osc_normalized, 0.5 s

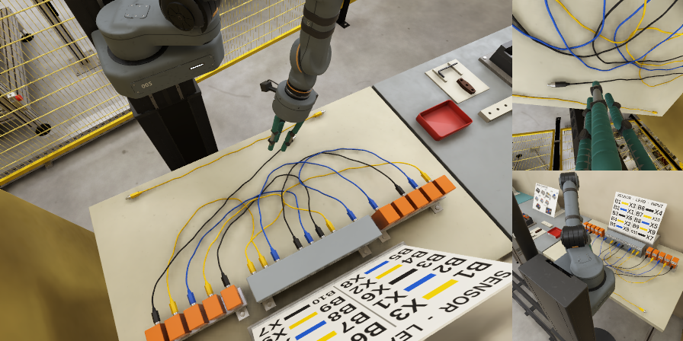R 335 248 951, 4 -27 -96, 92 -37 14, 30. Base. Camera 730 12 1683, -42 17 -89, 44 90 -4

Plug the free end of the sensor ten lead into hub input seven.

[-0.037, 0.084, -0.095, 0.004, 0.007, 0.119, 0.53, 0.000, 0.000, 0.000]
